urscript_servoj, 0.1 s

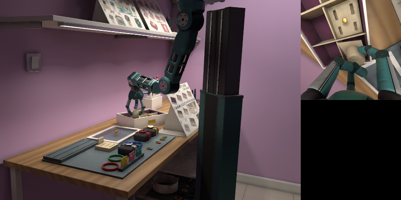R joints 66 14 86 -37 -71 -126, 194 -434 94, -5 -10 -99, 45 89 -12, 42, tips 0 30 106, 26 15 151, -25 14 151. Torso joints 771. Base. Camera 783 1263 489, -37 -91 -17, -93 37 2
servoj([1.1447, 0.2459, 1.5029, -0.6423, -1.2358, -2.1940])
rq_move(182)
set_thumb([0.000, 0.030, 0.106])
set_index([0.026, 0.015, 0.151])
set_middle([-0.025, 0.014, 0.151])
set_torso([0.771])
set_base([0.000, 0.000, 0.0000])

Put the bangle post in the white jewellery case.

servoj([1.1688, 0.2675, 1.4503, -0.6036, -1.2187, -2.2055])
rq_move(208)
set_index([0.016, 0.008, 0.147])
set_middle([-0.015, 0.008, 0.147])
set_base([0.000, 0.000, 0.0002])
